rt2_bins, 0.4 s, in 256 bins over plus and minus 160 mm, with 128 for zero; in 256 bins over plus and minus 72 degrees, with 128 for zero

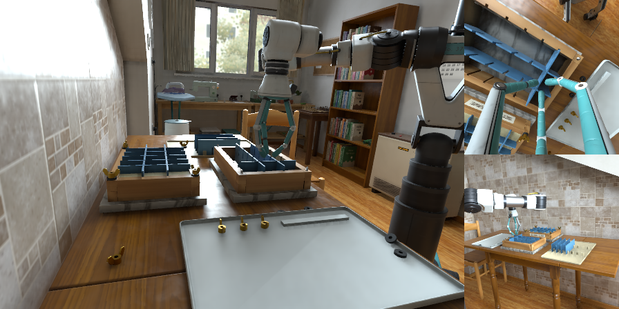R 477 -432 110, 1 -1 -100, 72 70 0, 20, tips 0 -14 200, 14 7 199, -16 9 200. Base. Camera 1143 -177 288, -85 -47 -26, -49 87 5

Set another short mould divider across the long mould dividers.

0 122 119 130 128 128 128 230 128 128 128 128 128 128 128 127 127 128 128 128
